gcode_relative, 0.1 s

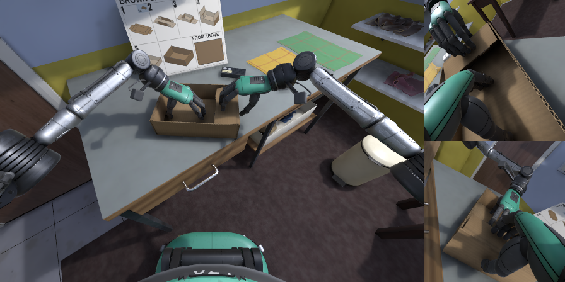R 545 -72 848, 2 35 -94, 5 93 35, 54, tips 15 13 125, 21 81 126, 4 82 125, -13 82 122, -28 84 109. L 565 96 795, 1 -2 -100, 3 100 -2, 96, tips 16 10 122, 21 -106 124, 4 -106 125, -13 -107 121, -28 -104 102. Base. Head 0 44. Camera 166 0 1217, 56 0 -83, 0 -100 0

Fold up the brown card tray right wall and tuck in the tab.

T1 G91 G1 X-0.8 Y-0.5 Z-1.0 A-0.7 B0.0 C0.0 S53.3
